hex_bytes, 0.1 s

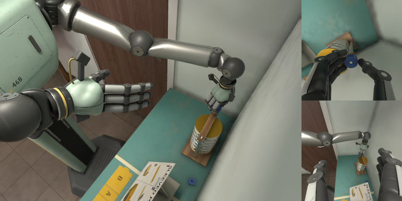R -89 341 298, 62 45 65, 76 -13 -64, 126, tips 0 -75 145, 23 74 147, 0 74 147, -23 74 147. L 260 709 462, 1 100 -2, 92 0 38, 32, tips 0 25 144, 23 -20 146, 0 -25 147, -23 -19 146. Base. Camera 988, -5 81 58, 100 6 0

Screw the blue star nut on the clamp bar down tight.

8008008008008008000008008008008008008008008008008008008007FA7F98127F88008B5DF68007927D38008307EC8008417EE8008357EC800800800
